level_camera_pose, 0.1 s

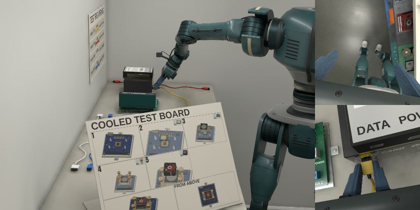R 15 624 2102, -57 82 1, 4 1 100, 21. L 556 326 1178, 0 100 0, -88 0 48, 110. Base. Camera 678, 1 33 95, 100 -3 0
R504656775443582501504501600021 L639581545500600500412500548110 B500500500

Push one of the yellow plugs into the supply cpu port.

R501656776443582501504501600000
